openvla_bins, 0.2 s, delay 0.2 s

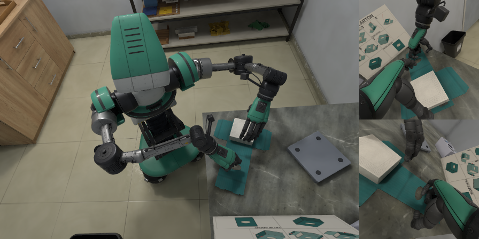R 187 176 834, 11 54 83, 93 24 -28, 27, tips 16 18 107, 16 76 108, 6 43 74, -10 40 66, -22 39 59. L 277 20 847, -10 51 86, 35 -79 51, 96, tips 15 25 116, 21 -118 117, 4 -118 118, -13 -119 115, -28 -114 95. Base. Camera 834, -12 -54 -83

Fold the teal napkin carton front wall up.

128 128 128 128 128 128 73 128 128 128 128 128 128 128 128 128 128 128 128 128 128 128 128 131 132 128 128 128 255 128 128 128 128 128 128 128 128 128 128 128 128 128 128 128 128 128 128
